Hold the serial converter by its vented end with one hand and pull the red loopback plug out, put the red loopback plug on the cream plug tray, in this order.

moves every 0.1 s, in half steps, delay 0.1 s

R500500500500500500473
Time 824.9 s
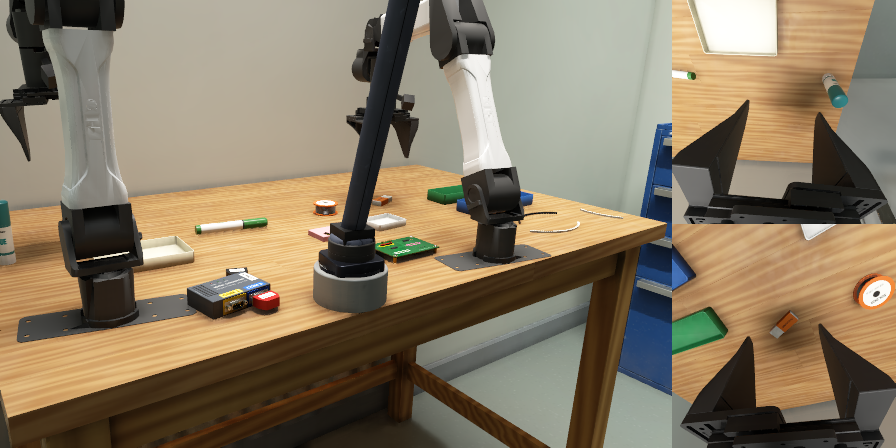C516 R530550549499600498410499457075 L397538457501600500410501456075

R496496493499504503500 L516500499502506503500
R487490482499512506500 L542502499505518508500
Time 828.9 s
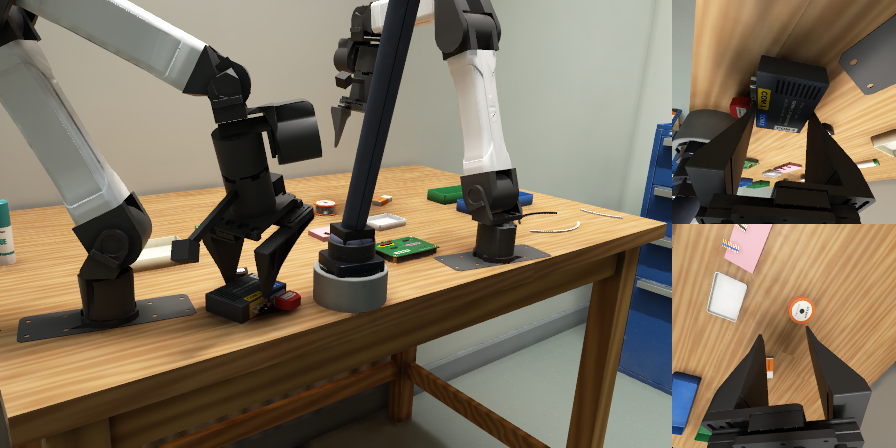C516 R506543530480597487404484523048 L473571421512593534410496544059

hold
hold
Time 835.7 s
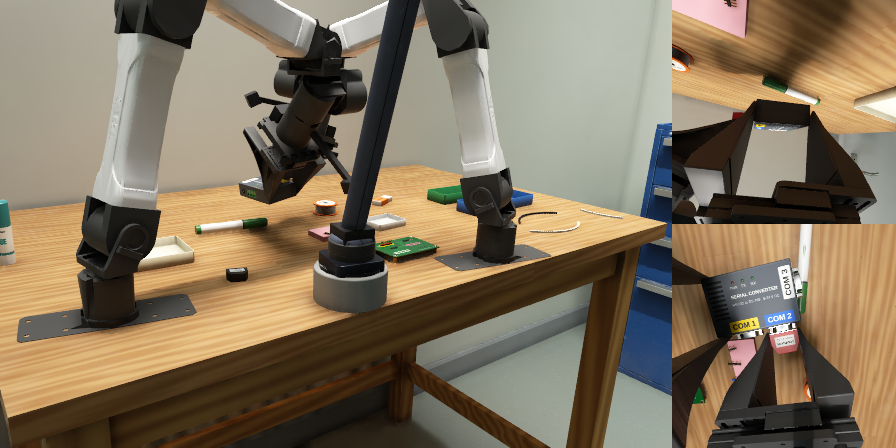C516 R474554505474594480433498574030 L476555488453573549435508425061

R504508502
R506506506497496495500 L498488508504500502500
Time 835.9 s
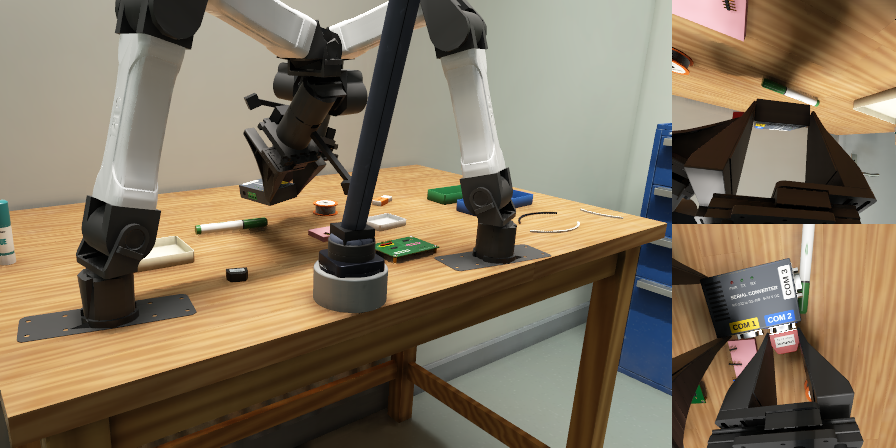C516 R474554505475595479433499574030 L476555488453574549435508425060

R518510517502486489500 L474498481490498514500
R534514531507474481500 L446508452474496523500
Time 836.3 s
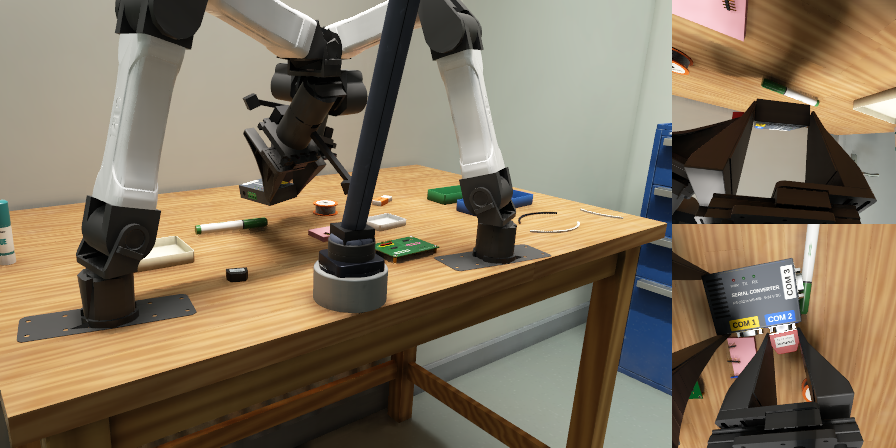C516 R474554505478595477429500570030 L475555488452573548435507425060

R546518539514508481500 L426512428464496532500
R548520538519548488500
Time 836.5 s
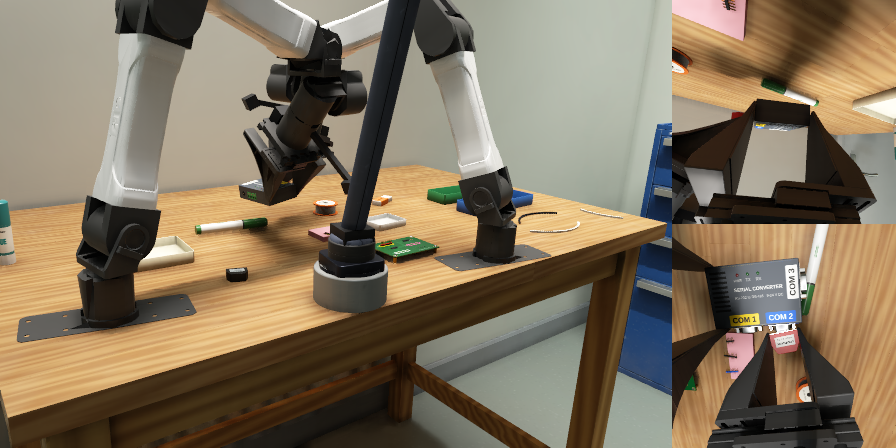C516 R474554506481595476424501564030 L475555488452573548435507424060

R549520536523568492500
R547518541528568492500 L424510432
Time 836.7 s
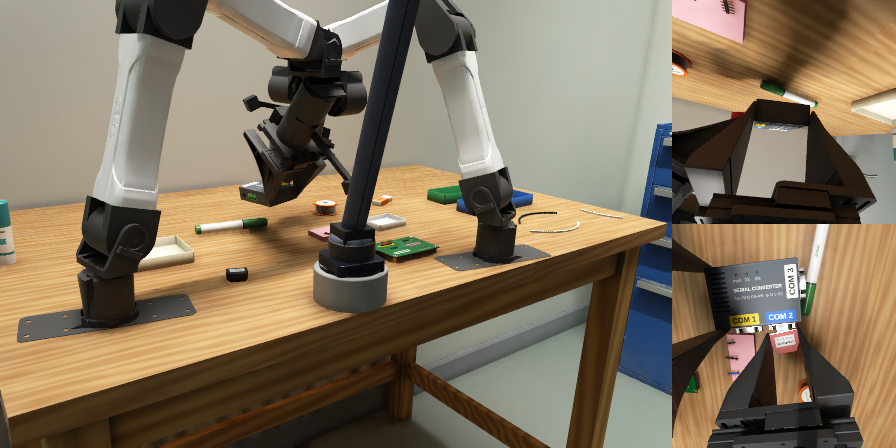C516 R475555505479595476428501569030 L475556487453575547435506424060

R540514548523530483500 L415508433466496536500
R534512554514488474500 L407508431464494540500
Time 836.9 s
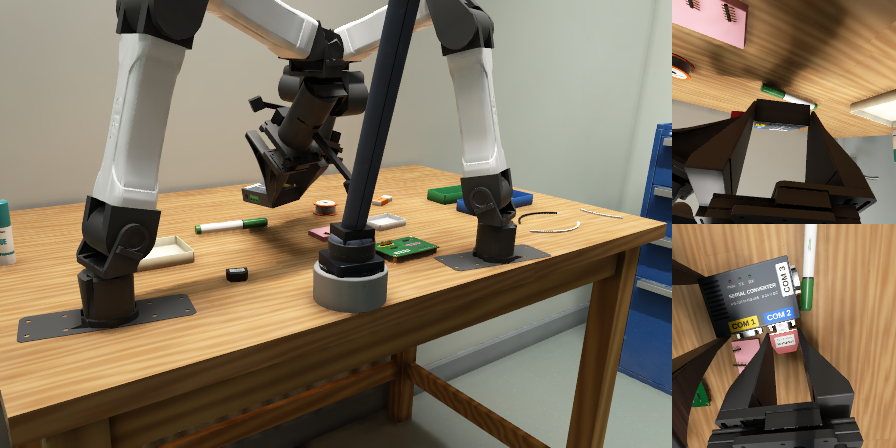C516 R477555504474595481438498578030 L476556487453575547434506425060

R535512556510460470500 L406508429
R537510555508450471500
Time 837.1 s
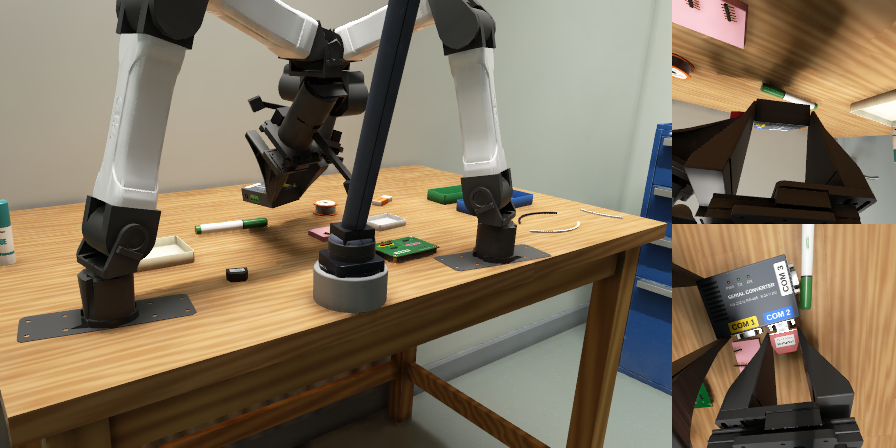C516 R476555505476595481436499577030 L476556487453575547434506425060

R544514548511478476500
R541512524510508486500
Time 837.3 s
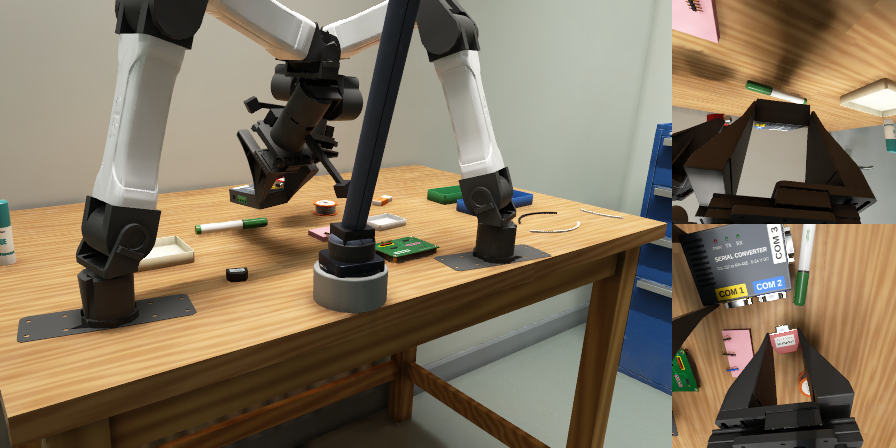C516 R476555510482597481428500570030 L469557482446574540436494424060

R531510497506518491500 L474498478
hold
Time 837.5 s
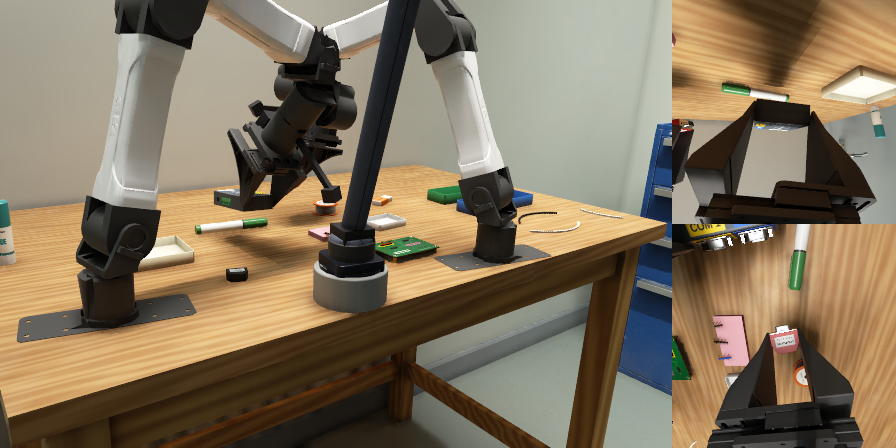C516 R479557511486598483428502570030 L466557479442573535436486424060

hold
R494486509
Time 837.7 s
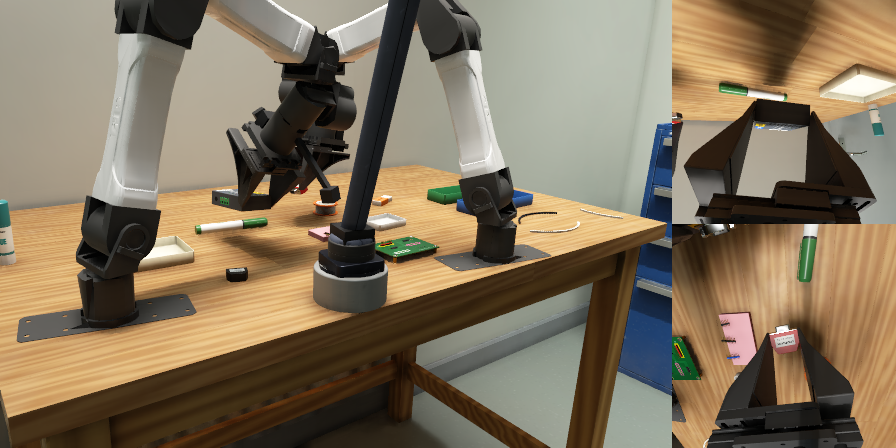C516 R482558510488598482432505573030 L465556478441573535437485424060

R490490504505504504500 L491500494498502504500
R473498484500496504500 L495498477503514501500
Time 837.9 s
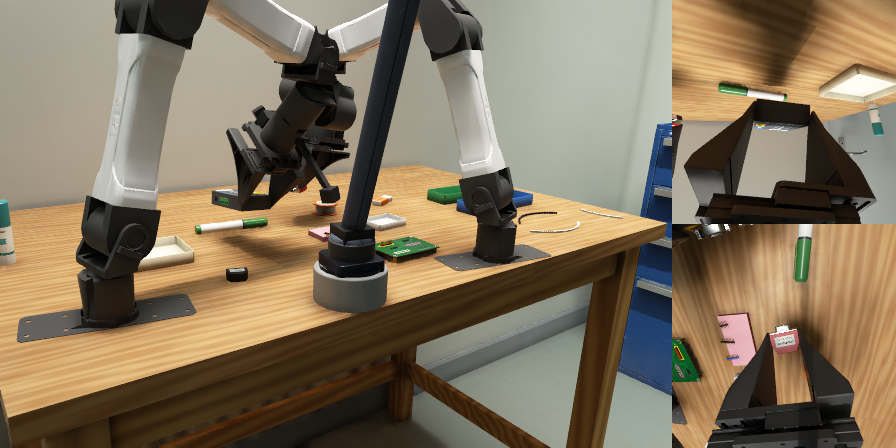C516 R481558511487598484433504574030 L465556478441573535437485424060

R448502459497490507500 L498496452507530500500
R416502430496482509500 L500492417511552498500
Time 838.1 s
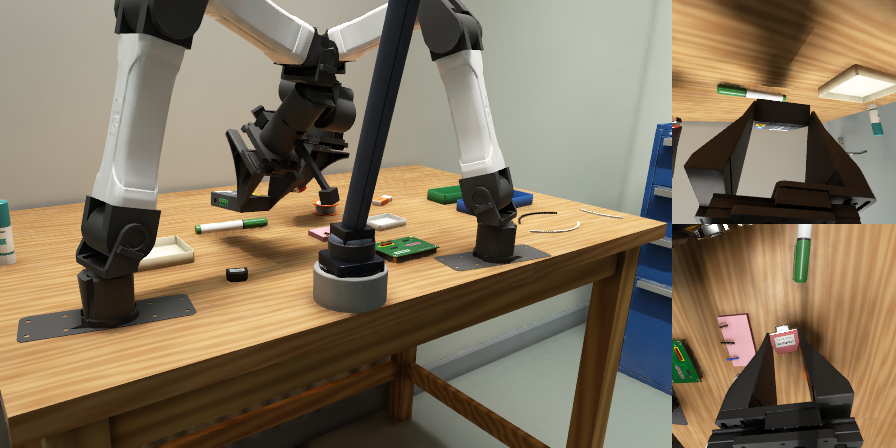C516 R481558510487598483433504574030 L465558477441573535436484425060

R389500407494476513500 L507482391516570495500
R375500392494474516500 L510482380519582493500
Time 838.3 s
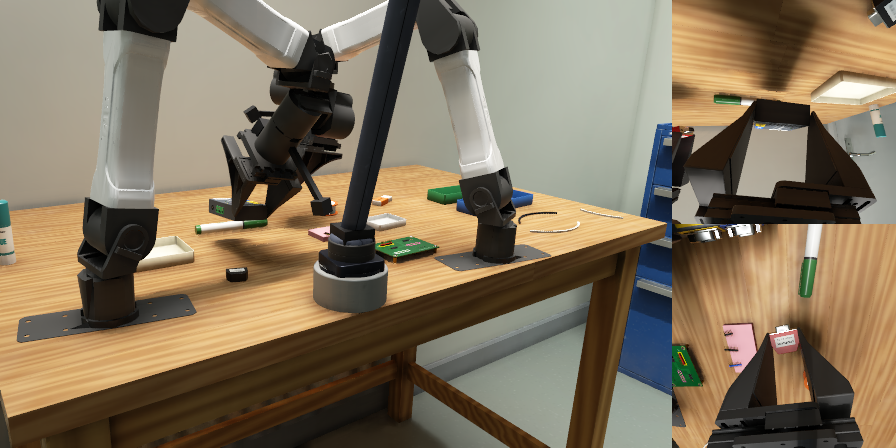C516 R476558505487598483429503570030 L465559469446574541427484433060

R373498386492476517500 L508490374520584494500
R378498386490476518500 L504500372518584498500
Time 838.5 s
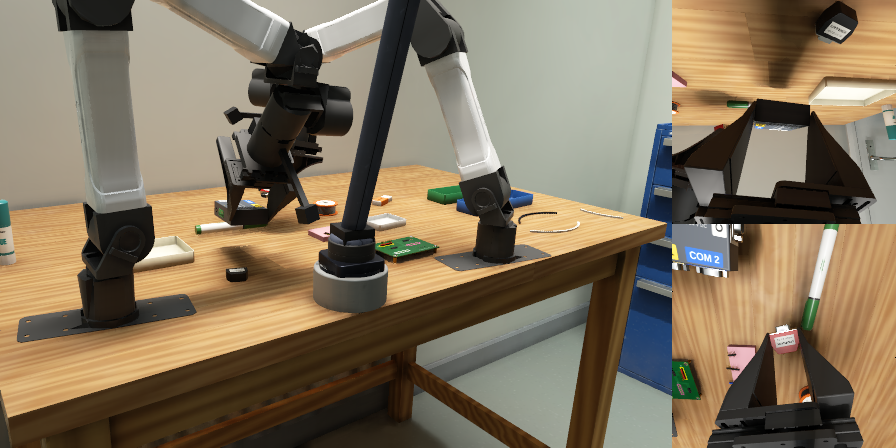C516 R467558497486597481423501564030 L466557458459574554414489450060

R382500388489478516500 L504506367516580499500
R386504387487478513500 L506510371515578498500
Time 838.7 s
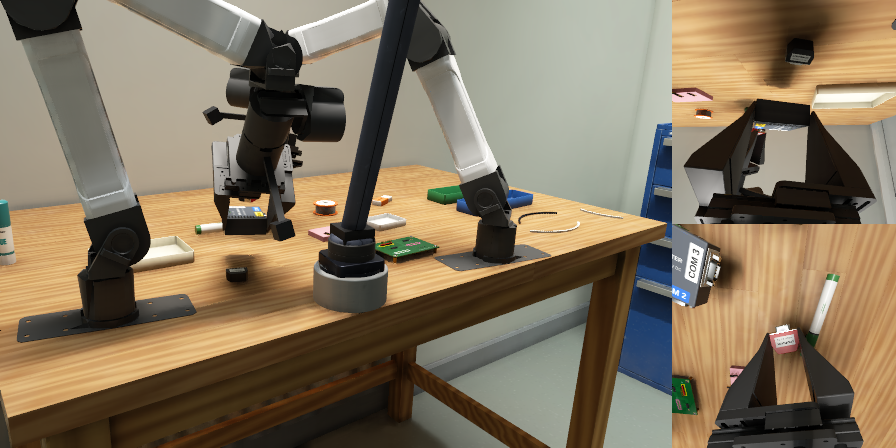C516 R459558488483596479419499558030 L467558447475573563405492471060

R392510386486476509500 L507512373516572495500
R394514385485474507500 L505520374513566494500
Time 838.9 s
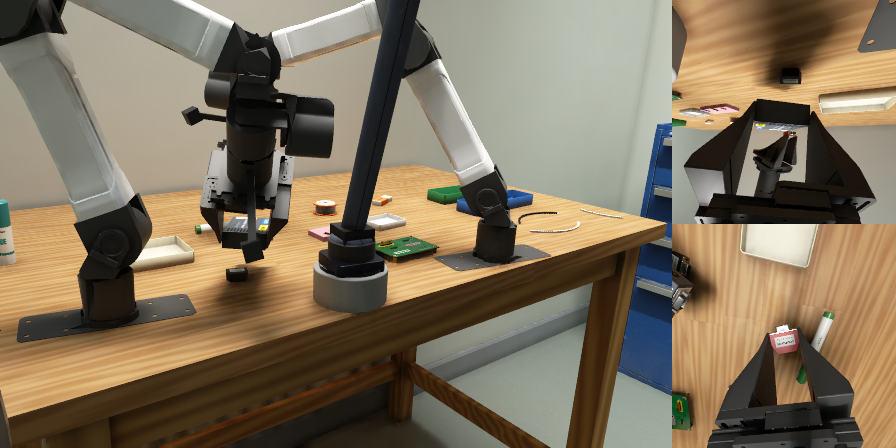C516 R451558481481595476415497553030 L469559435491572568400493494060

R399522382486472504500 L505530376510554496500
R403530384487476501500 L509546395507534493500
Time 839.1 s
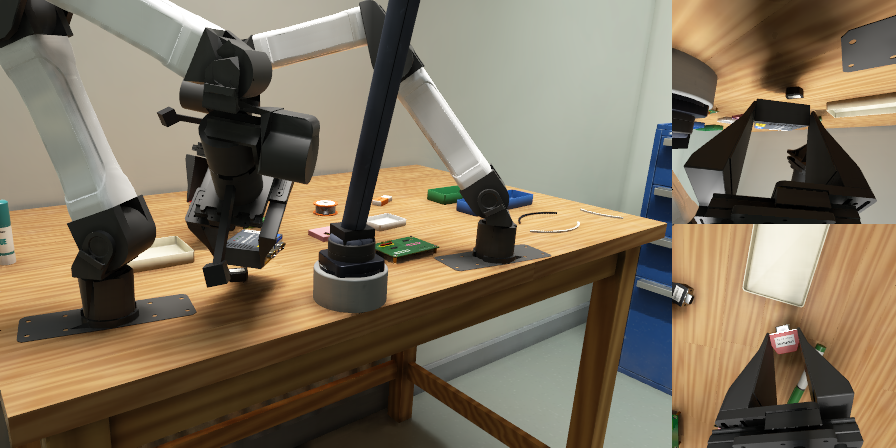C516 R442558473479594473412494547030 L470561424507571570401494515060

R412542387487482499500 L512562419504512491500
R435552409 L509568451
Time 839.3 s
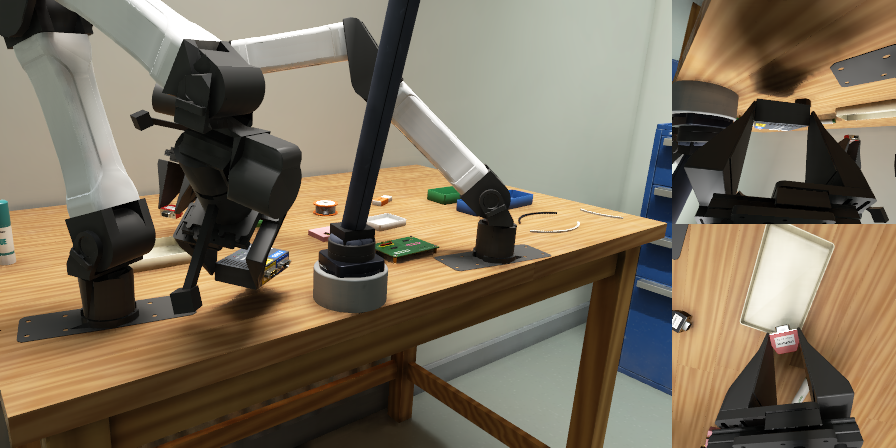C516 R432559465478593470409492541030 L471564416516570570404493528060

R464560433494496490500 L510564475
R492552460 L510550489
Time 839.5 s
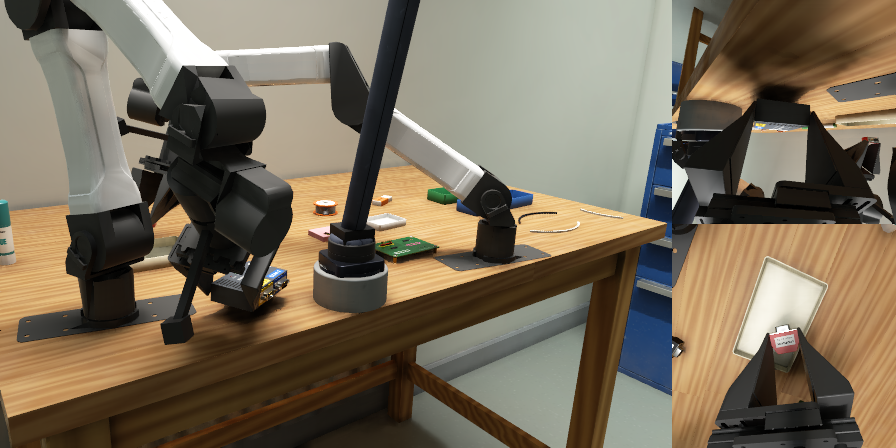C516 R426562458476592468408490538030 L471569412516569571404493528060

R505538482 L508534495496494490513
L508524497
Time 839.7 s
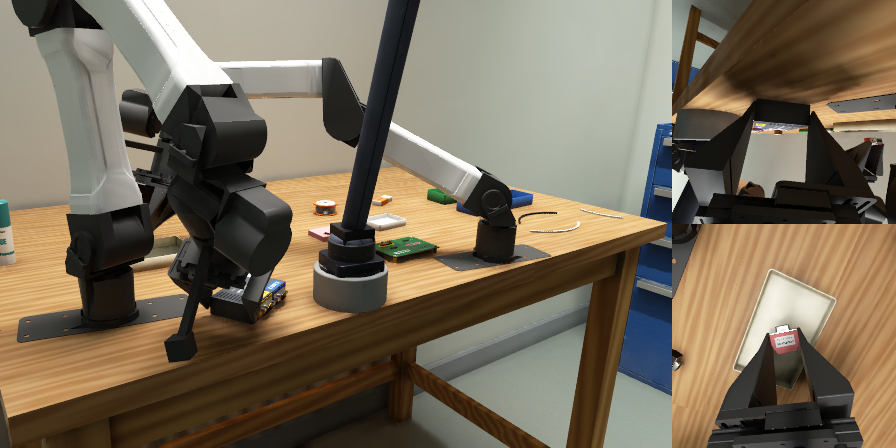C516 R425566455480592467408493537030 L471573411516569570404495526073

hold
hold
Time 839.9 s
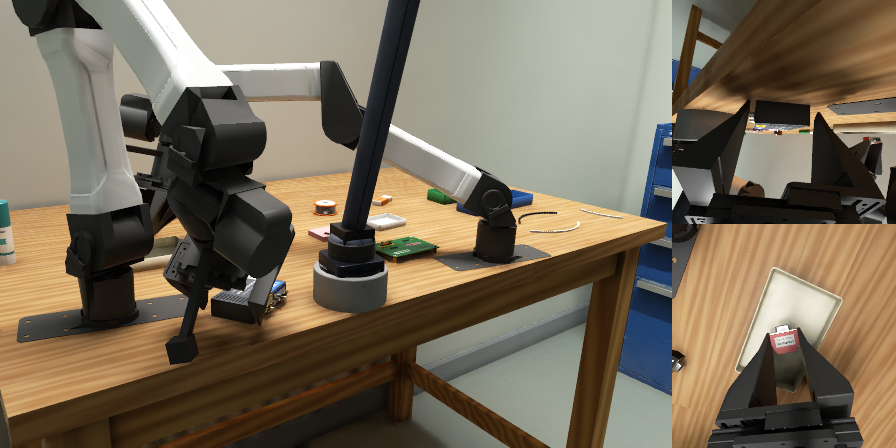C516 R425566455481592467408494538030 L471573411516569570404496526073

R501510497 L505518497
hold
L505514497
L508490495496498493500
L512462493495498492500
L514432491494498490500
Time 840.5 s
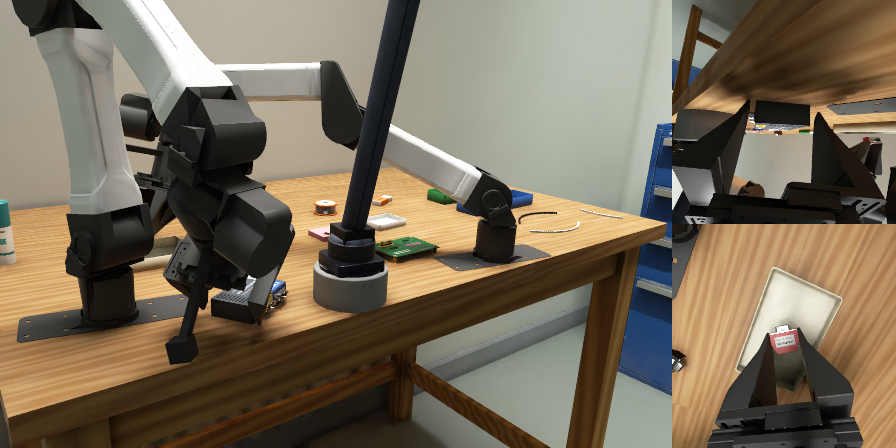C516 R426566454481592467408494538030 L471573411516569570404496526073

L514408491
L505408497
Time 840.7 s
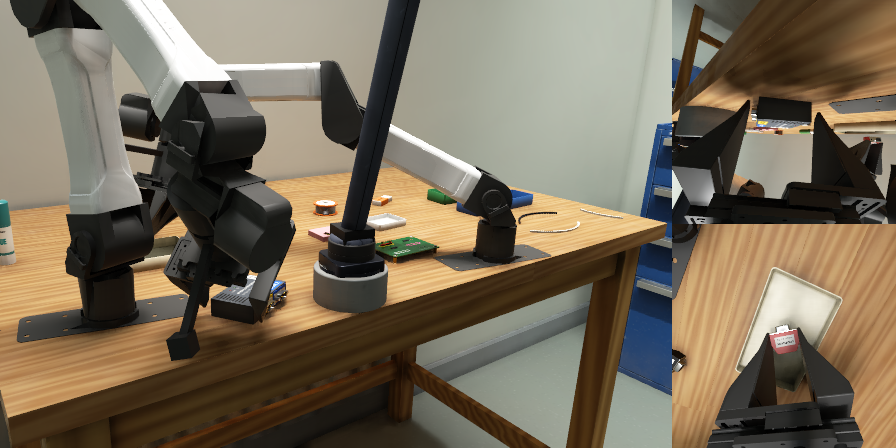C516 R426566454481592467408494538030 L472570411517570570403498526073

L492424505
L483452511
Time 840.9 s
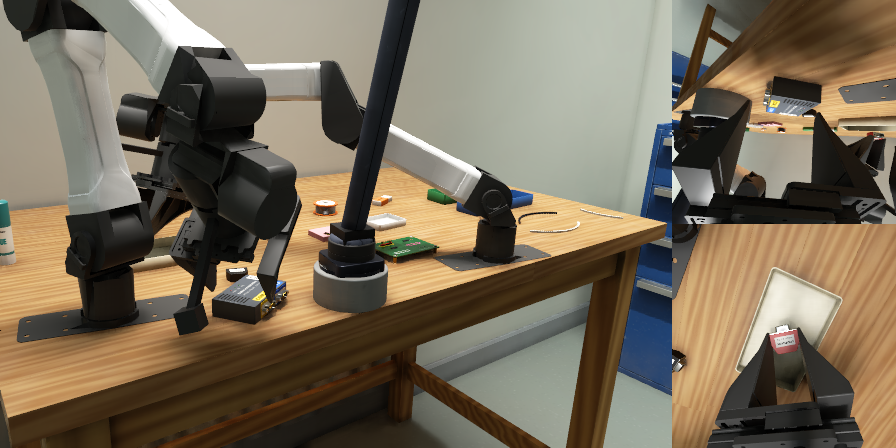C516 R426566454481592467408494538030 L475563409521571567404503526073

L483472511
hold
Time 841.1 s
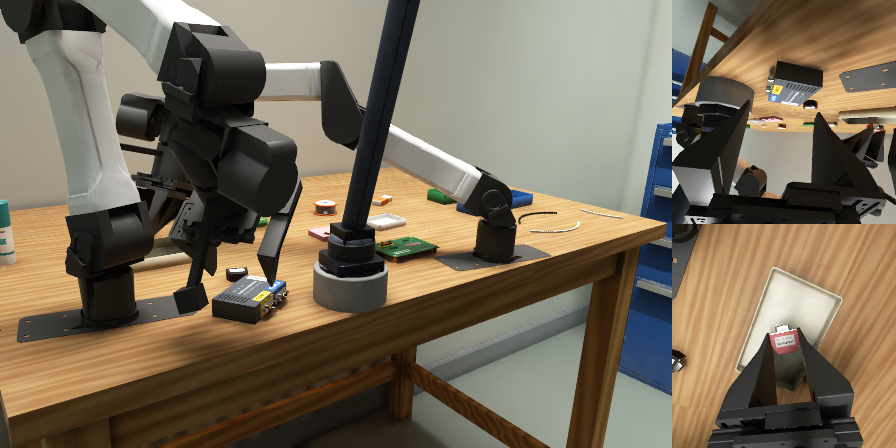C516 R426566454481592467408494538030 L474559410520571568403502526073

hold
R496512498498502501500
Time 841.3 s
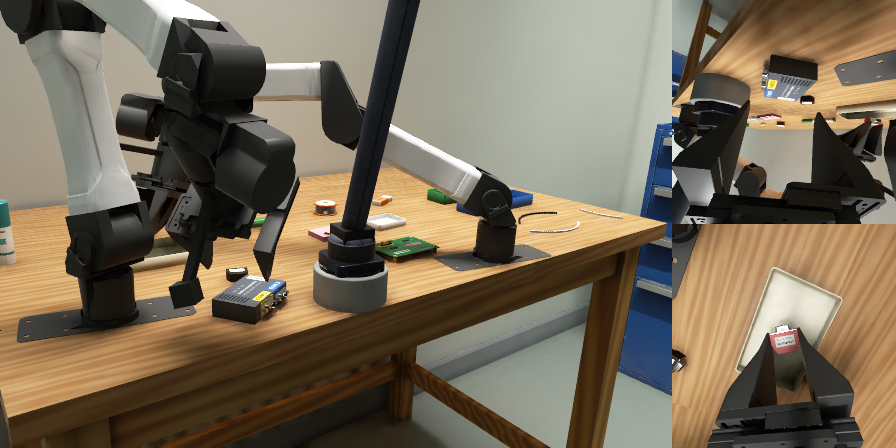C516 R426566454481592467408494538030 L473558411518570569403500526073

R496514498498502504500
R496522498499502506500
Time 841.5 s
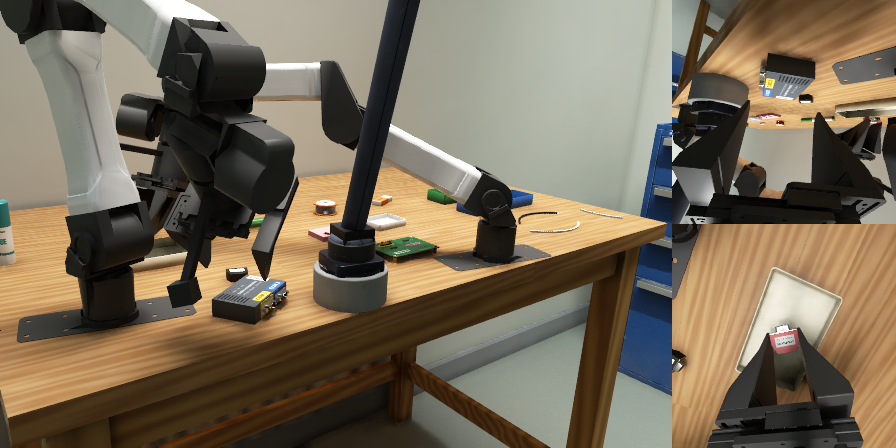C516 R425566454481592467408494538030 L473558411518570569403499526073

R493512497500502507504
R485476498
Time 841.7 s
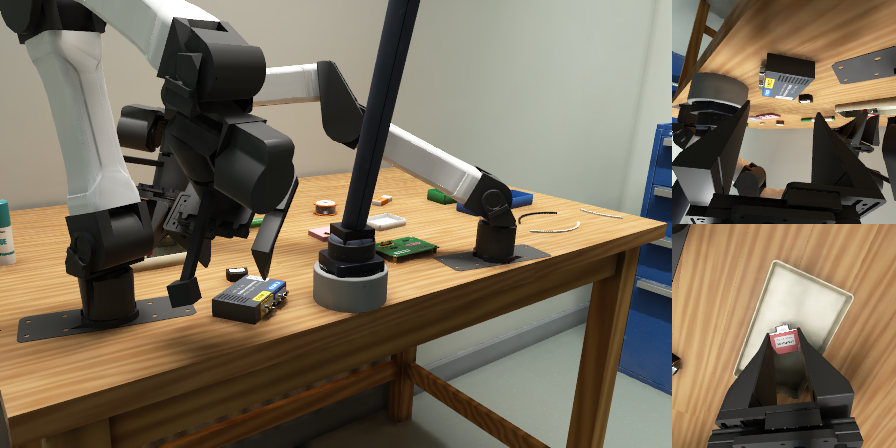C516 R427572454484593467408498538030 L473558411518570569403499526073

R484468501500502512514
R488466500
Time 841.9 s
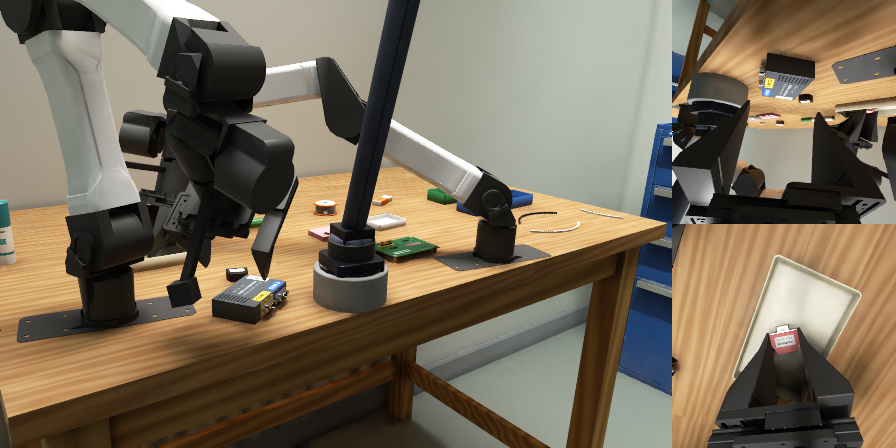C516 R427572454483592466408497538030 L473558411518570569403499526073

hold
R496468498501500502500
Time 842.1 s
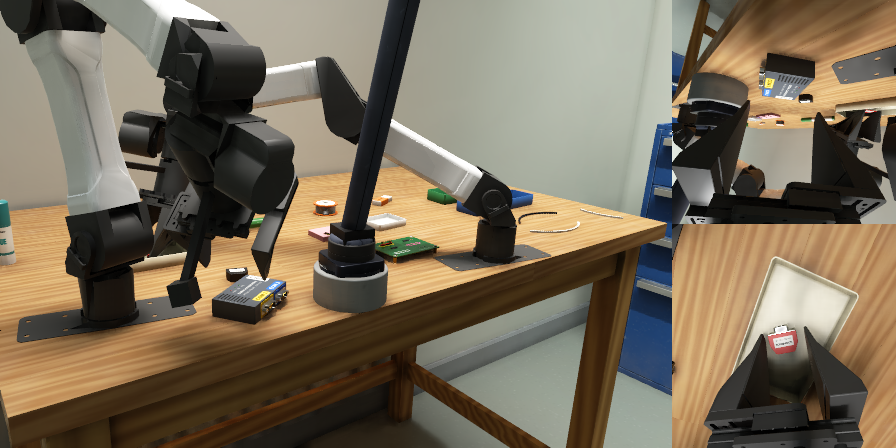C516 R426572454482592466408496538044 L473558411518570569403499526073

R502460499501500497500
R510404501499500503500
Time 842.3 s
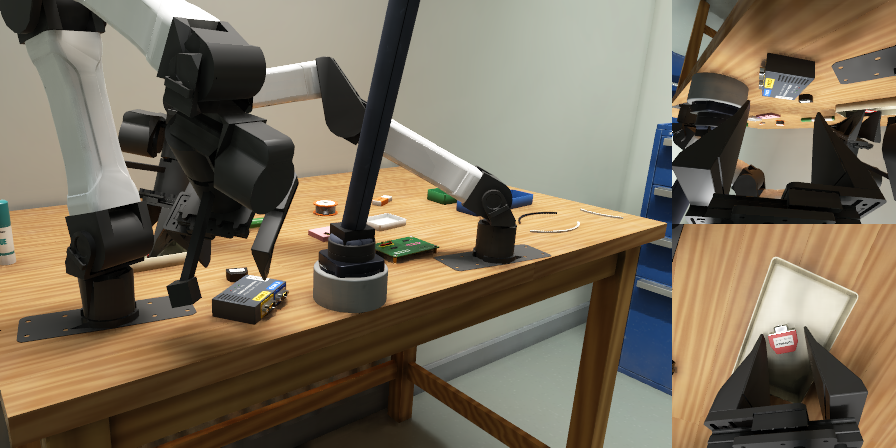C516 R426571454482592466408496538044 L473558411518570569403499526073

R525366503502500506500
R558388506
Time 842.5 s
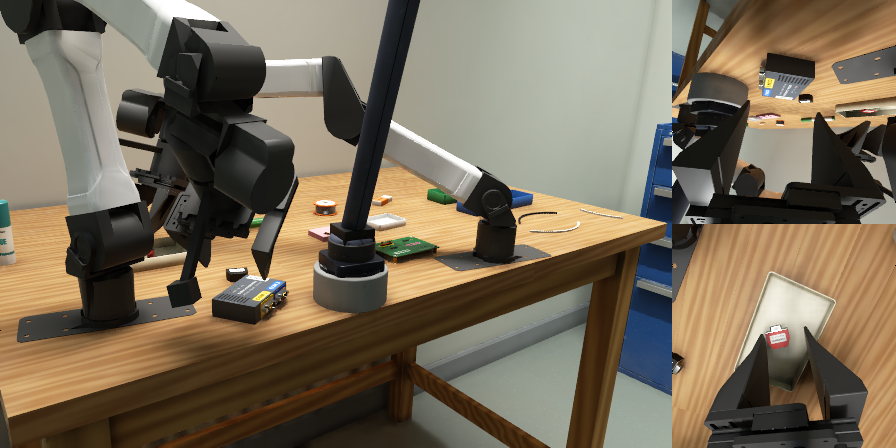C516 R424563455477591466408491538044 L473558411518570569403499526073

R578410507501498497500
R567424509
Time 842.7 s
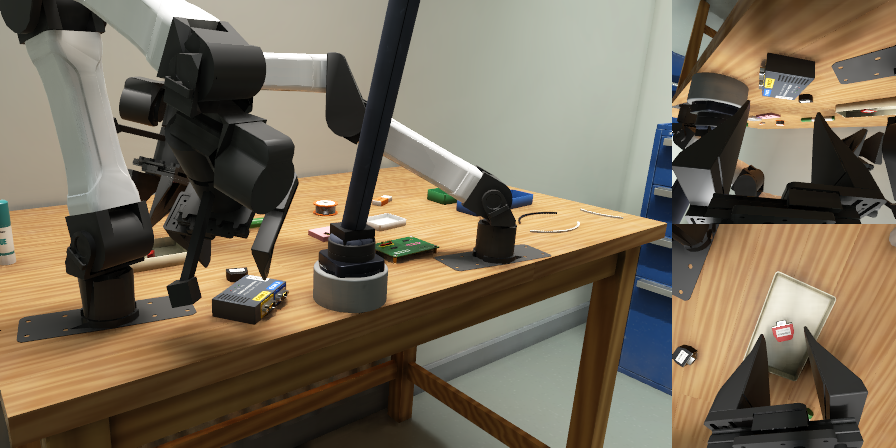C516 R428558455479592466408493539044 L473558411518570569403499526073

hold
R507470507
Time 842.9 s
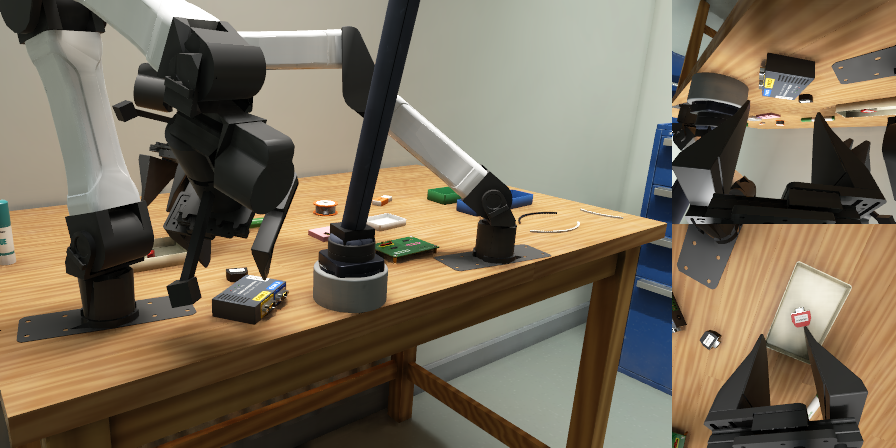C516 R435552455482592466408496538044 L473558411518570569403499526073

hold
hold
